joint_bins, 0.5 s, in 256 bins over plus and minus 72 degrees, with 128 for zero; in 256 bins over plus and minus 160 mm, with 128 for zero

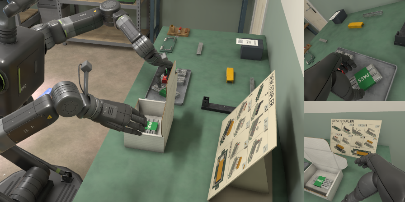R joints 100 65 -67 97 100 -61 46, 565 -234 229, 0 64 -77, 100 0 0, 96, tips 15 -12 123, 21 106 124, 4 106 125, -13 107 122, -28 104 102. L joints 115 42 -109 96 64 -88 112, 599 278 64, 8 -6 -99, -57 -82 1, 59, tips 15 -9 124, 21 -84 125, 4 -84 125, -13 -85 122, -27 -86 110. Torso joints 172. Base. Camera 819 -1027 845, -18 81 -56, 98 22 1

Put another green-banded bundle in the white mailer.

128 128 128 128 128 128 128 255 128 128 128 128 128 128 128 128 128 128 128 128 128 128 128 123 125 127 125 126 126 137 158 128 128 128 128 128 128 128 128 128 128 128 128 128 128 128 128 128 128 128
